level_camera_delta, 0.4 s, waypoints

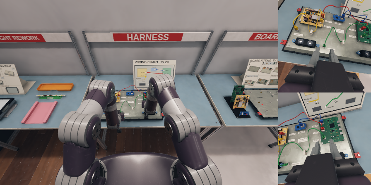R 66 755 547, -1 70 72, 100 1 0, 33. L -151 777 454, -1 70 71, 100 -1 2, 33. Base. Camera 906, 0 76 65, 100 0 0

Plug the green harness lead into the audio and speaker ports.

R552441418496500500517 L491427467497499500517 B500500500
